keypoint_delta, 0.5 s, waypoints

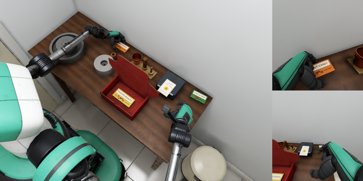R 158 838 321, -32 83 46, 80 -1 60, 39, tips 15 10 124, 15 84 125, 7 43 74, -10 40 66, -22 39 60. L -99 1047 827, 37 88 -29, -61 0 -79, 42, tips 15 -7 124, 15 -86 125, 6 -44 74, -10 -40 66, -21 -39 59. Base. Camera 1882, 0 90 44, 100 0 0

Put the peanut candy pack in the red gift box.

R500500500t500500500i500500500m500500501r500500501l501500500 L500499500506499507495499494t500494500i500505500m500500500r500500500l500500499
